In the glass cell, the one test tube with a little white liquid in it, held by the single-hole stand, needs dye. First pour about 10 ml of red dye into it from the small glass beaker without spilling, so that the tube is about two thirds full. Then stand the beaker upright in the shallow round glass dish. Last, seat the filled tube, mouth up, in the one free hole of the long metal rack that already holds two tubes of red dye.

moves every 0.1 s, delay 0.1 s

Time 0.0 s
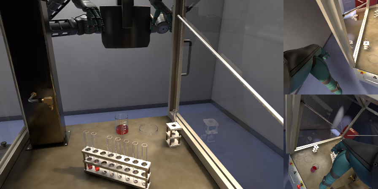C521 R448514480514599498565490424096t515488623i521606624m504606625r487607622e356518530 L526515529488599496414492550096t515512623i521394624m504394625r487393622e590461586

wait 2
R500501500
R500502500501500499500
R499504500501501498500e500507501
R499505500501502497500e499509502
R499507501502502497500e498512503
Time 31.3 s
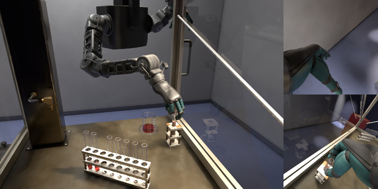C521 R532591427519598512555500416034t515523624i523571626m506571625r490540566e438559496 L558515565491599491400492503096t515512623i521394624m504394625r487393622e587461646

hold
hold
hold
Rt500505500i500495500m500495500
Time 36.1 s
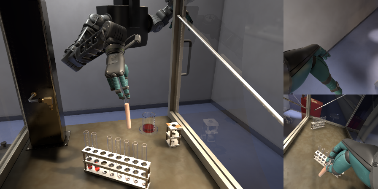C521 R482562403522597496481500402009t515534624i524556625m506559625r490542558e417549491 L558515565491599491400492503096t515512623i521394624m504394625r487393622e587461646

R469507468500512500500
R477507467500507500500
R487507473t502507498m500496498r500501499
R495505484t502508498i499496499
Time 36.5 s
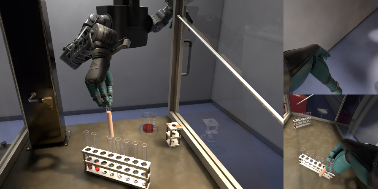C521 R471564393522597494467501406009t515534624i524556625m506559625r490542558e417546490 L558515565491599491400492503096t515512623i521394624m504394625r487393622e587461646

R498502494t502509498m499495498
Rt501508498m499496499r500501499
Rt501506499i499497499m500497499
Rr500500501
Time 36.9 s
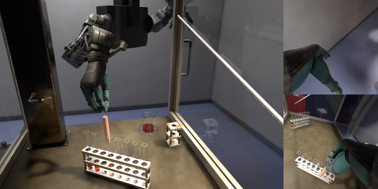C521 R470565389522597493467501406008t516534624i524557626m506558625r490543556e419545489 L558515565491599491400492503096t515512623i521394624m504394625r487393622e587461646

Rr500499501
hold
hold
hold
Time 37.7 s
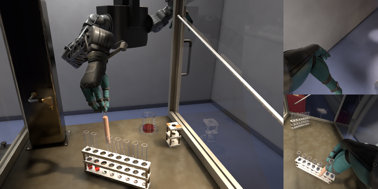C521 R470565389522597493467501406009t516534624i523557626m506558625r490542557e419545489 L558515565491599491400492503096t515512623i521394624m504394625r487393622e587461646

hold
hold
R498501494500500502500
R496502488501500503500t500506498i500497499
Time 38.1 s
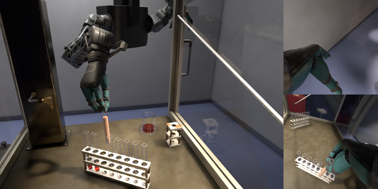C521 R470565389522597493467501406009t516534624i523557626m506558625r490542557e420545489 L558515565491599491400492503096t515512623i521394624m504394625r487393622e587461646

R496503486501500503500
R496503487501500502500
R496506491500500502500
R498507494
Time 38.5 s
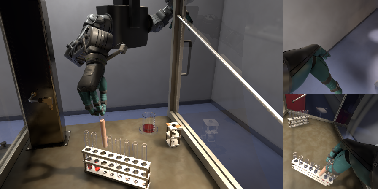C521 R468567383518598495467501405009t515534624i524556626m506559625r490542557e424541487 L558515565491599491400492503096t515512623i521394624m504394625r487393622e587461646

R499509497
R500508499
R500509500
R500511500
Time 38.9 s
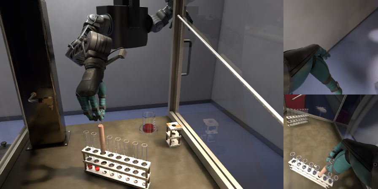C521 R468570382517598494467500405009t515534624i524556626m506559625r490542557e425542487 L558515565491599491400492503096t515512623i521394624m504394625r487393622e587461646

R500513500
R500514500
R500516500
R500517500
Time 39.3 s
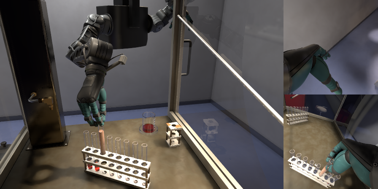C521 R468576382517598494467500405009t515534624i524556626m506559625r490542557e425544488 L558515565491599491400492503096t515512623i521394624m504394625r487393622e587461646

R500516500
R500515500
R500516500
R500517501
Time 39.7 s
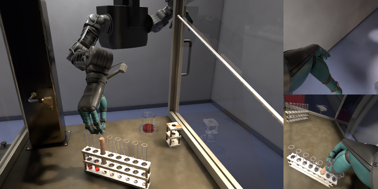C521 R468583382517598494467500405009t515534624i524556626m506559625r490542557e425546489 L558515565491599491400492503096t515512623i521394624m504394625r487393622e587461646

R500516501
R500514500
R500511500
R500509500
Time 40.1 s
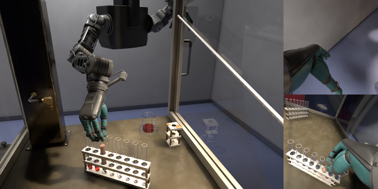C521 R468589382517598494467500405009t515534624i524556626m506559625r490542557e426548490 L558515565491599491400492503096t515512623i521394624m504394625r487393622e587461646

R500506500
R500503500
R500501500
R500501500
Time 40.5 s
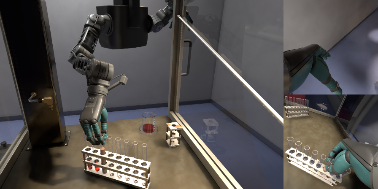C521 R468591382517598494467500405009t515534624i524556626m506559625r490542557e426549490 L558515565491599491400492503096t515512623i521394624m504394625r487393622e587461646

hold
hold
hold
hold
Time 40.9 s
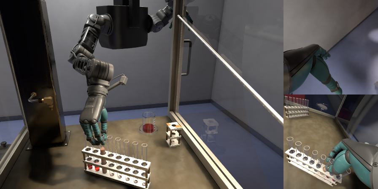C521 R468591382517598494467500405009t515534624i524556626m506558625r490542557e426549490 L558515565491599491400492503096t515512623i521394624m504394625r487393622e587461646

hold
hold
hold
hold
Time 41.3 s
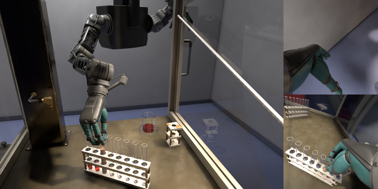C521 R468591382517598494467500405009t515534624i524556626m506558625r490542557e426549490 L558515565491599491400492503096t515512623i521394624m504394625r487393622e587461646

hold
hold
hold
hold
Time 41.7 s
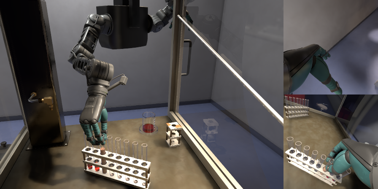C521 R468591382517598494467500405009t515534624i524556626m506558625r490542557e426549490 L558515565491599491400492503096t515512623i521394624m504394625r487393622e587461646

Rt500505499
Rt500502500i500499500m500499500
Rt500499500i500501500m500501500
Rt500497500i500503500m500503500
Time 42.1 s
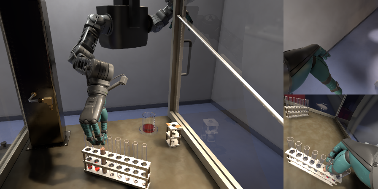C521 R468591382517598494467500405010t515533624i524557626m506559625r490542557e426549490 L558515565491599491400492503096t515512623i521394624m504394625r487393622e587461646

Rt500495500i500505500m500505500
Rt500487500i500516500m500513500r500499504
Rt500491500i500513500m500511500r500498506
Rt500495500m500506500r500498506
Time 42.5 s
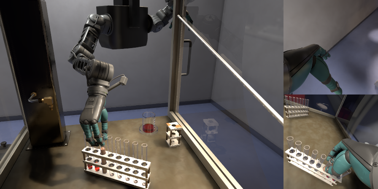C521 R468591382517598494467500405029t515524625i524568626m506568625r490542559e426549490 L558515565491599491400492503096t515512623i521394624m504394625r487393622e587461646

Ri500501500r500499505
hold
hold
hold
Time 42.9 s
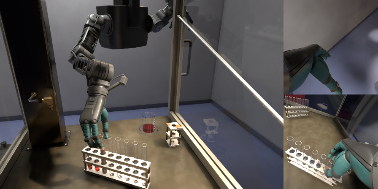C521 R468591382517598494467500405035t515522624i524571626m506572625r490540565e426549490 L558515565491599491400492503096t515512623i521394624m504394625r487393622e587461646

hold
hold
R500493500
R500486500
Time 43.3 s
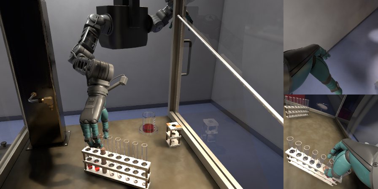C521 R468591382517598494467500405035t515522625i524571626m506571625r490540566e426549490 L558515565491599491400492503096t515512623i521394624m504394625r487393622e587461646

R500477500
R499472502
R496467511e483495499
R492467521501500500500
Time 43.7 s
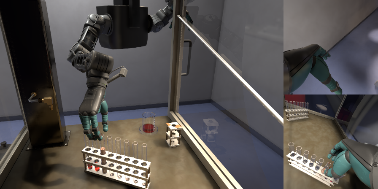C521 R467581383517598494467500406035t515522625i524571626m506571625r490540566e423547489 L558515565491599491400492503096t515512623i521394624m504394625r487393622e587461646

R488469529
R487472531
R489477528
R492483521
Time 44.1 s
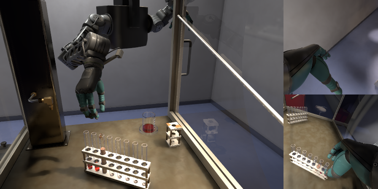C521 R463568394517598494467500406035t515522625i524571626m506571625r490540566e410547492 L558515565491599491400492503096t515512623i521394624m504394625r487393622e587461646

R496491512
hold
hold
hold
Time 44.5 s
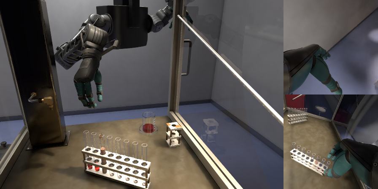C521 R461565399517598494467500406035t515522625i524571626m506571625r490540566e407547493 L558515565491599491400492503096t515512623i521394624m504394625r487393622e587461646

hold
hold
hold
hold
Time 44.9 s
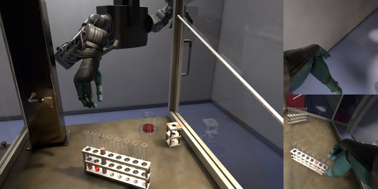C521 R461565399517598495467501405035t515522625i524571626m506571625r490540566e407547493 L558515565491599491400492503096t515512623i521394624m504394625r487393622e587461646

hold
hold
hold
hold
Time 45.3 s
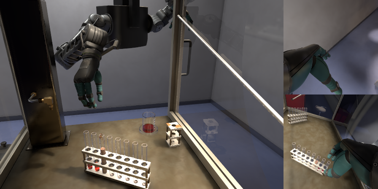C521 R461565399517598495467501405035t515522625i524571626m506571625r490540566e407547493 L558515565491599491400492503096t515512623i521394624m504394625r487393622e587461646

hold
hold
hold
hold
